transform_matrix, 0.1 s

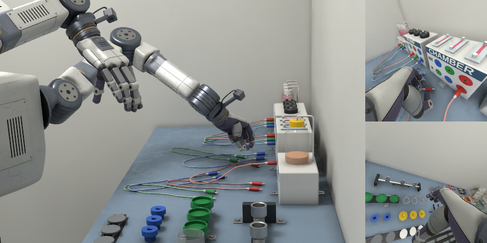R 445 77 345, 0 0 -100, 100 0 0, 96, tips 15 -12 123, 21 106 124, 4 106 125, -13 107 122, -28 104 102. L 373 682 61, 41 6 -91, 18 -98 1, 6, tips 17 -32 106, 18 -62 108, 6 -44 74, -10 -40 66, -22 -40 59. Base. Camera 1346 -791 614, -62 74 -25, 77 63 -5
right matrix: -0.001 1.000 -0.001 0.445 1.000 0.001 0.001 0.077 0.001 -0.001 -1.000 0.345; gripper: 0.096; thumb: 0.015 -0.012 0.123; index: 0.021 0.106 0.124; middle: 0.004 0.106 0.125; ring: -0.013 0.107 0.122; little: -0.028 0.104 0.102
left matrix: 0.894 0.180 0.411 0.373 0.169 -0.984 0.062 0.682 0.416 0.014 -0.909 0.061; gripper: 0.006; thumb: 0.017 -0.032 0.106; index: 0.018 -0.062 0.108; middle: 0.006 -0.044 0.074; ring: -0.010 -0.040 0.066; little: -0.022 -0.040 0.059
base: 0.000 0.000 0.000

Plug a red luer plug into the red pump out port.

right matrix: -0.001 1.000 -0.001 0.445 1.000 0.001 0.000 0.077 0.000 -0.001 -1.000 0.345
left matrix: 0.906 0.028 0.422 0.359 0.029 -1.000 0.003 0.696 0.422 0.010 -0.907 0.059; thumb: 0.017 -0.032 0.107; ring: -0.010 -0.040 0.065; little: -0.021 -0.040 0.059
